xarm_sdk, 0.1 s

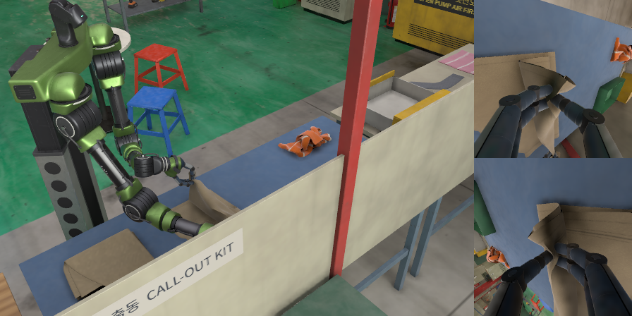R 683 -328 91, 34 50 -79, -59 -54 -60, 0, tips 0 -7 146, 12 10 146, -12 10 146. L 418 -57 151, 54 23 -81, 69 43 59, 0, tips 0 3 143, 12 -9 145, -12 -10 146. Base. Camera 658 -1545 1367, -2 80 -60, 100 0 -4
right.set_servo_cartesian([683.5, -327.9, 91.0, -143.1, 6.6, -42.8])
right.set_gripper_position(0)
right.move_thumb(0.0, -6.8, 146.2)
right.move_index(11.5, 9.8, 145.7)
right.move_middle(-11.5, 9.9, 146.2)
left.set_servo_cartesian([418.4, -56.8, 151.2, 144.1, 3.9, 118.9])
left.set_gripper_position(0)
left.move_thumb(0.0, 3.3, 143.5)
left.move_index(11.5, -8.9, 145.3)
left.move_middle(-11.5, -9.6, 145.8)
base.move(0.0, 0.0, 0.0)

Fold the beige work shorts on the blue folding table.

right.set_servo_cartesian([695.0, -319.7, 103.4, -146.7, 7.0, -44.7])
right.move_thumb(0.0, 27.6, 121.6)
right.move_index(11.5, -15.9, 132.0)
right.move_middle(-11.5, -16.3, 132.1)
left.set_servo_cartesian([444.0, -37.5, 178.2, 146.9, 3.9, 121.1])
left.move_thumb(0.0, -25.2, 123.3)
left.move_index(11.5, 14.9, 132.9)
left.move_middle(-11.5, 15.0, 132.6)
base.move(0.0, -0.2, 0.0)
